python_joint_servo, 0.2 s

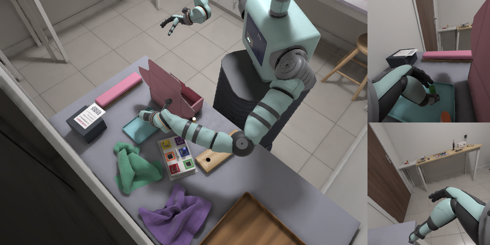R joints -66 131 41 144 43 -98 -117, 413 -334 155, 81 24 -54, 17 -97 -18, 81, tips 13 -10 103, 18 89 104, 3 90 105. L joints 55 43 -47 81 93 -50 37, 588 91 59, -18 -53 -83, -94 33 0, 25, tips 13 -20 105, 18 -58 105, 3 -58 106. Torso joints 219. Base. Camera 607 702 988, -15 -49 -86, -97 25 3
right.servo_j([-1.150, 2.289, 0.709, 2.519, 0.750, -1.714, -2.045])
right.gripper.move(0.081)
right.move_thumb(0.013, -0.010, 0.103)
right.move_index(0.018, 0.089, 0.104)
right.move_middle(0.003, 0.090, 0.105)
left.servo_j([0.957, 0.759, -0.820, 1.420, 1.617, -0.872, 0.650])
left.gripper.move(0.025)
left.move_thumb(0.013, -0.020, 0.105)
left.move_index(0.018, -0.058, 0.105)
left.move_middle(0.003, -0.058, 0.106)
torso.move(0.219)
base.move(0.000, 0.000, 0.000)

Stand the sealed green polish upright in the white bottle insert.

left.servo_j([0.947, 0.746, -0.821, 1.403, 1.611, -0.859, 0.628])
left.gripper.move(0.026)
left.move_index(0.017, -0.058, 0.105)
left.move_middle(0.003, -0.059, 0.106)
base.move(0.000, 0.000, -0.001)
